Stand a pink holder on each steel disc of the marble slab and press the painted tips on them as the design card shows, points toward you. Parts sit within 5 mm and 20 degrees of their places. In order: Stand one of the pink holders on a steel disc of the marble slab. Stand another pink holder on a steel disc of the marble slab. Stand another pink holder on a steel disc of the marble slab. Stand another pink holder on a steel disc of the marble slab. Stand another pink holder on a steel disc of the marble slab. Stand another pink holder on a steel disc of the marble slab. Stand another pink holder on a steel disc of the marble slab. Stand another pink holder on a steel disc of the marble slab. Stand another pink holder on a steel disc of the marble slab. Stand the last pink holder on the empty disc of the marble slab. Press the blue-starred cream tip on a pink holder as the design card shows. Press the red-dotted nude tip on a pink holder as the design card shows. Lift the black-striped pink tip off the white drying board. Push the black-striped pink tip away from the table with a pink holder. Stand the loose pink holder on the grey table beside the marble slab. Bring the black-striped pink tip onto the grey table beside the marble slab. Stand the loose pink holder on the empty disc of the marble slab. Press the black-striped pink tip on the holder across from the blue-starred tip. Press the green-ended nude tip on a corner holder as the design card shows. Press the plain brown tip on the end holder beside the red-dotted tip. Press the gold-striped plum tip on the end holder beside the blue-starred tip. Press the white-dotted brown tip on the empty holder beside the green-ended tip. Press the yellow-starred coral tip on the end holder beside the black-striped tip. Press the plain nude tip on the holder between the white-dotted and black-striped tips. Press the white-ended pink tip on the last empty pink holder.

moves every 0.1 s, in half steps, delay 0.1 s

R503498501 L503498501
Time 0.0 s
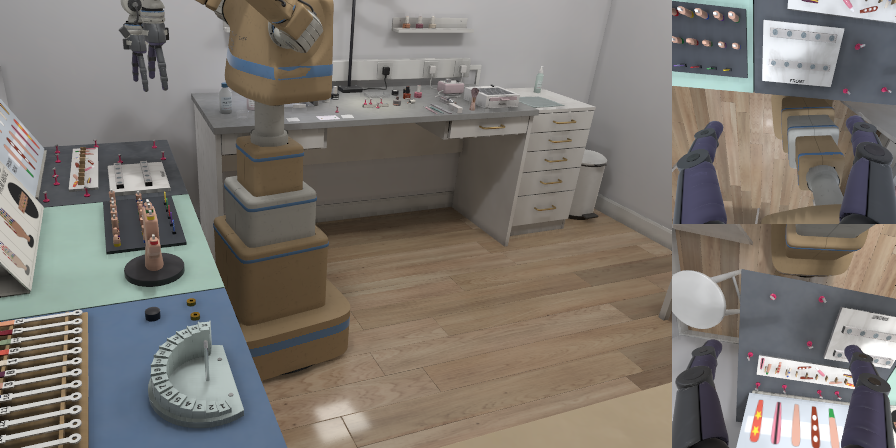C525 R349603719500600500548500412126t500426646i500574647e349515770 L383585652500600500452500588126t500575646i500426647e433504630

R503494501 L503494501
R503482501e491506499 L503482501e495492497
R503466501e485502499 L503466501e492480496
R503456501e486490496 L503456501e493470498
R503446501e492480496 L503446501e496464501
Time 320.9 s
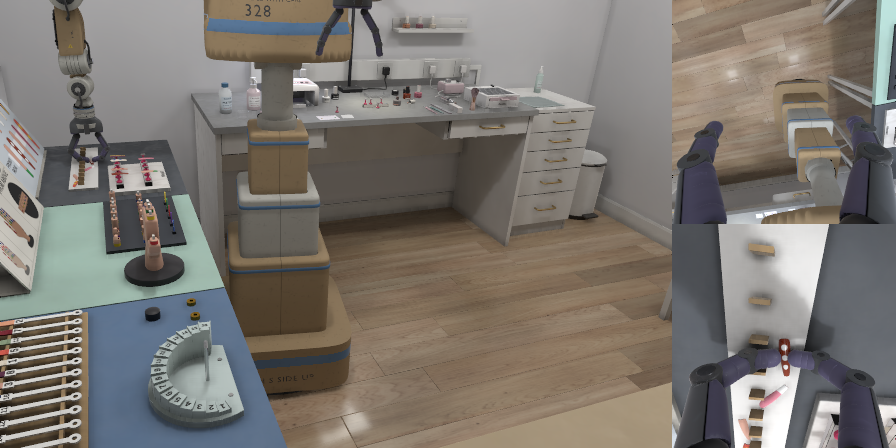C525 R317659681500600500591500541005t500489630i500511630e320533674 L510554616500600500402500481126t500575646i500426647e548479654

R499496504500508500500
R498496507500510500500
R498498507500508500500i500498499
Rt500501500i500499500
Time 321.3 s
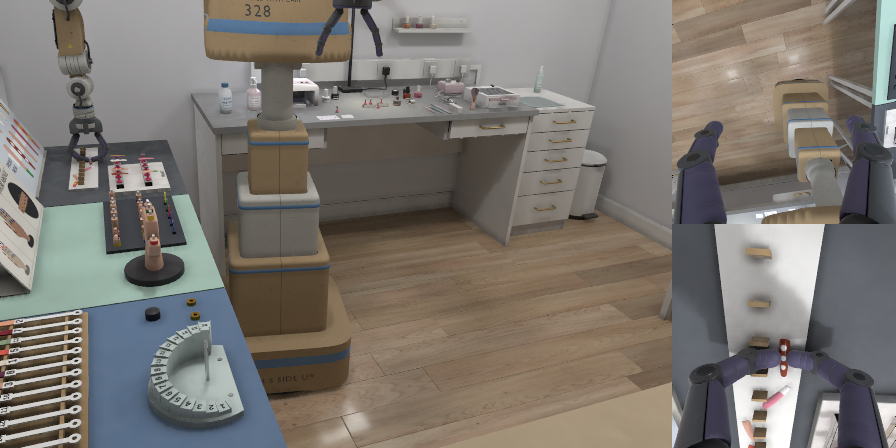C525 R316659682500600500593500537004t500489629i500510630e320532675 L510554616500600500402500481126t500575646i500426647e548479654

R501496504t500499500i500501500
R503492503t500498500i500502500
R503488501500502500500t500499500i500501500
R504484494500510500500t500497500i500504500
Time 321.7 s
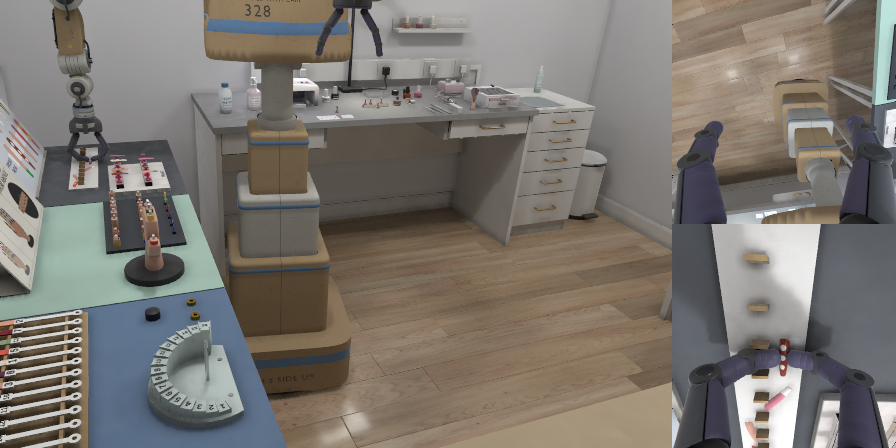C525 R316658682500600500594500535005t500488629i500510630e320532675 L510554616500600500402500481126t500575646i500426647e548479654

R506484487500518500500i500504501
Rt500497501
R503496497500504500500
hold
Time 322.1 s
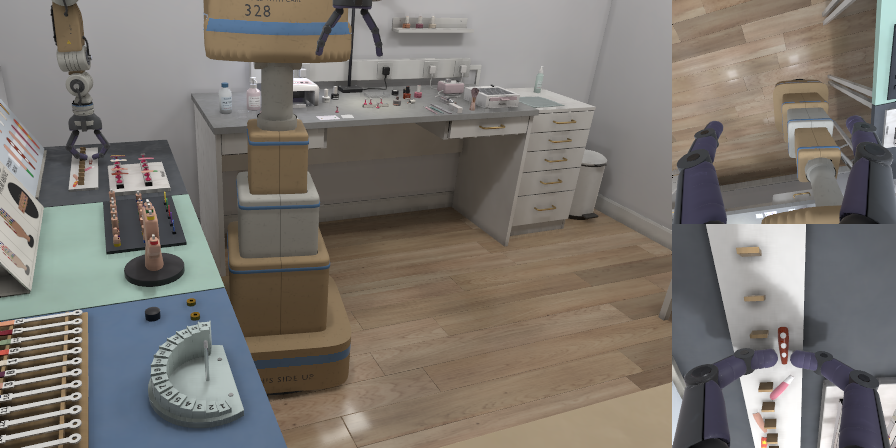C525 R317656680500600500596500527012t500486630i500514630e320530674 L510554616500600500402500481126t500575646i500426647e548479654

hold
R501504502
R500512500498502501500
R502512499
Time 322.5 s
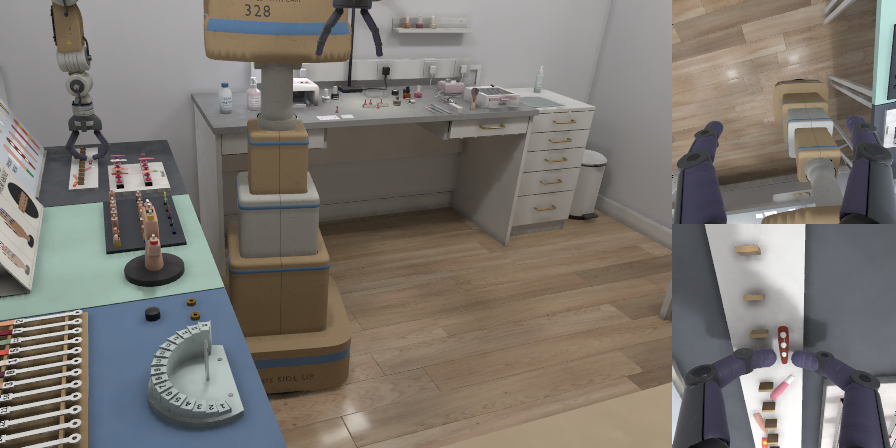C525 R317656680500600500596500527013t500485630i500515630e320530674 L510554616500600500402500481126t500575646i500426647e548479654

R501506502t500506500i500495500
R501502502
Rt500506500i500495500
Rt500504500i500495500
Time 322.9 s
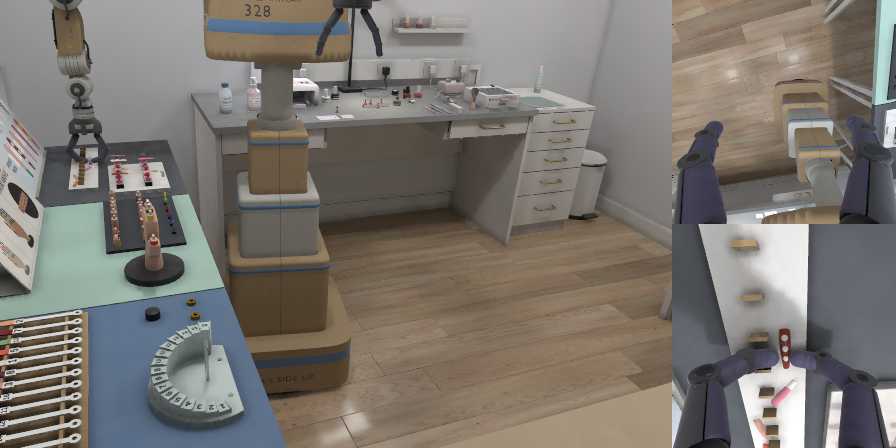C525 R317659680500600500597500526006t500489630i500512631e320532674 L510554616500600500402500481126t500575646i500426647e548479654

Rt500503500i500495500
Rt500499499i500498499
Rt500501498i500496497
hold
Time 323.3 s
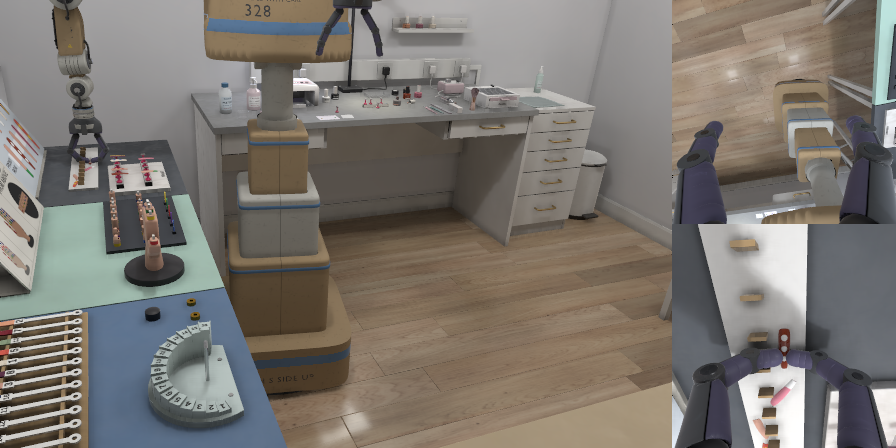C525 R317658680500600500597500526002t500490631i500510631e320532674 L510554616500600500402500481126t500575646i500426647e548479654

R501498502t500503499i500496498
R501492502
R503484501500498500500
R512462498500490500500
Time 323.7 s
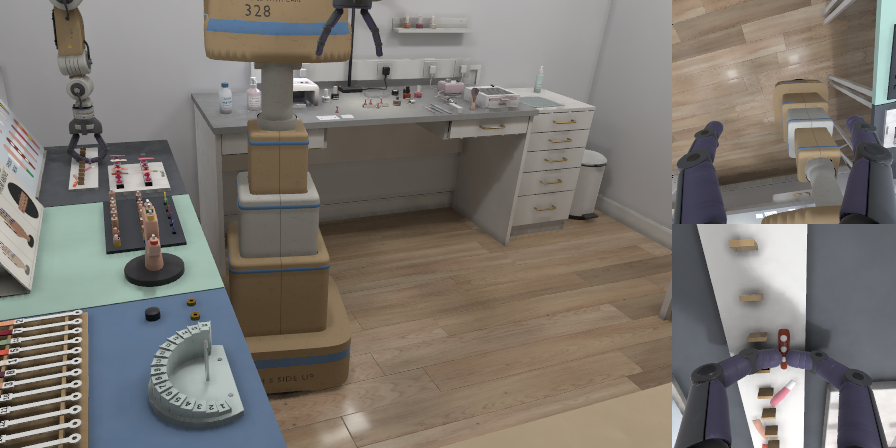C525 R317658680500600500597500526002t500490630i500509630e320532674 L510554616501600500402501481126t500575646i500426647e548479654

R526442489500480500500
R553442476502456499500
R580454461503432501500
R594466454503420501500
